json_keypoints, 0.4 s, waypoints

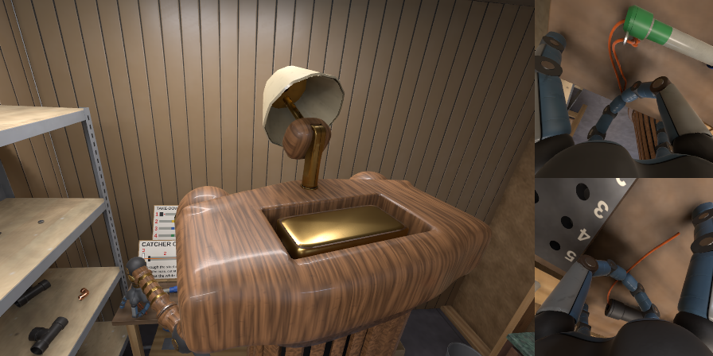R 530 -205 3, 0 0 -100, 29 96 0, 0, tips 0 -8 162, 133 0 167, 0 8 162, -133 0 167. L 551 513 18, 0 0 -100, 87 -49 0, 0, tips 0 9 162, 123 0 173, 1 -8 162, -124 0 173. Base. Camera -453 298 1127, 86 -33 -39, -33 -94 5
{"right": {"points": [530.3, -205.0, 122.8, 527.6, -215.1, 2.8, 533.3, -195.9, 2.8], "thumb": [0.0, -7.7, 162.3], "index": [133.5, 0.2, 166.9], "middle": [0.1, 7.7, 162.3], "ring": [-133.2, -0.1, 167.4]}, "left": {"points": [550.6, 513.8, 137.8, 559.7, 508.4, 17.8, 542.3, 518.2, 17.7], "thumb": [0.0, 8.5, 162.1], "index": [123.3, 0.0, 173.1], "middle": [0.6, -8.2, 162.1], "ring": [-124.1, 0.0, 173.0]}, "base": [0.0, 0.0, 0.000]}

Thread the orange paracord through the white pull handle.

{"right": {"points": [530.3, -204.8, 119.7, 527.2, -214.9, -0.2, 532.9, -195.7, -0.3], "thumb": [0.0, -4.8, 160.3], "index": [125.6, 0.2, 171.8], "middle": [0.1, 3.2, 159.3], "ring": [-125.6, -0.2, 172.2]}, "left": {"points": [550.6, 512.0, 140.7, 572.0, 499.8, 20.9, 530.2, 523.3, 20.6], "thumb": [0.0, 23.5, 162.7], "index": [145.3, 0.0, 158.2], "middle": [-0.3, -23.2, 162.8], "ring": [-146.4, 0.0, 157.1]}, "base": [-0.1, -0.1, 0.000]}
